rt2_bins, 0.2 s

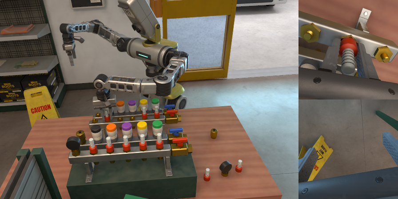R 321 -440 1098, 0 0 -100, 65 76 0, 110. L 498 92 983, 0 0 -100, 77 -64 0, 27. Base. Camera 1109 989 1759, -61 -58 -54, -67 74 -5

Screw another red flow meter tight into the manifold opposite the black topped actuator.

0 128 128 128 128 128 128 0 128 128 128 128 128 49 255 128 128 128
